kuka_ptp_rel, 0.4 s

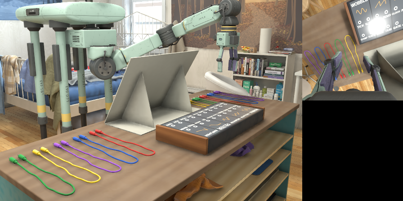R joints -63 113 80 68 -109 -107 10, 747 251 193, 0 -1 -100, -34 -94 1, 60. Torso joints 598. Base. Camera 1338 -927 368, -64 73 -24, 76 65 0

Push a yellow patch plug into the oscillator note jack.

PTP_REL {A1 -17.87, A2 -2.86, A3 -2.99, A4 21.22, A5 -3.23, A6 4.65, A7 -14.24}
GRIP(17.6)
SET_torso({t1 0.9})
